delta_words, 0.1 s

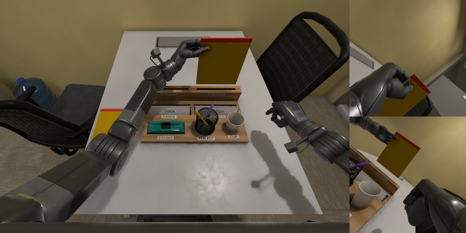R 371 525 376, -15 82 56, -21 -58 79, 0, tips 21 44 81, 17 48 124, 6 43 75, -10 40 67, -22 38 60. L 114 355 555, 99 -15 1, 4 16 -99, 0, tips 16 -41 124, 21 -56 126, 4 -53 125, -13 -52 121, -27 -51 108. Base. Head 0 54. Camera 657, 0 82 57, 100 0 0

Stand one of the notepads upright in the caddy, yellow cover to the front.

R down 1 away 3t500500500i500500500m500500500r500500500l500500500 L left 1 down 1 away 3 tipaway 0t500460476i498526487m500516490r501502499l500500500 B499500500
